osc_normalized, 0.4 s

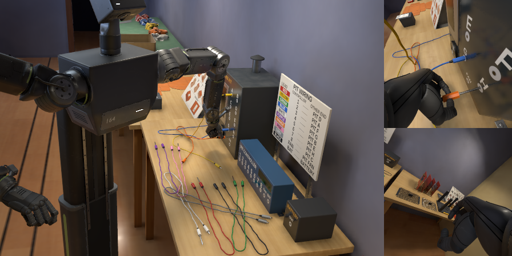R 299 -400 345, 31 14 -94, 85 40 34, 13, tips 14 22 91, 14 58 91, 6 37 62, -9 34 56, -18 33 50. L -11 704 96, 48 23 -85, 84 -41 36, 3, tips 14 -26 91, 16 -45 93, 5 -38 52, -9 -36 47, -19 -35 43. Base. Camera 1070 -787 994, -59 69 -42, 74 67 5

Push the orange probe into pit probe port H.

[0.000, 0.000, 0.000, 0.000, 0.000, 0.000, 0.67, 0.000, 0.000, 0.000, 0.000, 0.000, 0.000, 0.000, 0.000, 0.000, 0.000, 0.000, 0.000, 0.000, 0.000, 0.000, 0.044, 0.054, 0.003, 0.092, -0.071, 0.054, 1.00, 0.000, 0.000, 0.000, 0.000, 0.000, 0.000, 0.000, 0.000, 0.000, 0.000, 0.000, 0.000, 0.000, 0.000, 0.000, 0.000, 0.000, 0.000]
